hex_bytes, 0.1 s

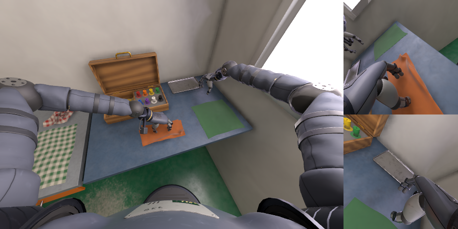R 217 488 597, 0 100 0, -41 0 91, 58, tips 15 11 124, 23 83 126, 6 83 125, -10 40 66, -22 40 59. L -53 562 335, -1 100 -1, -96 -1 -29, 57, tips 15 -11 125, 24 -83 126, 6 -83 126, -10 -41 66, -21 -39 59. Base. Head 0 52. Camera 589, 0 78 62, 100 0 0

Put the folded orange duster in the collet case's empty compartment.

8008008008008008006718008008008008008008008008008008008008008008007FD7FF83380080080067F800800800800800800800800800800800800800800800800800800800800
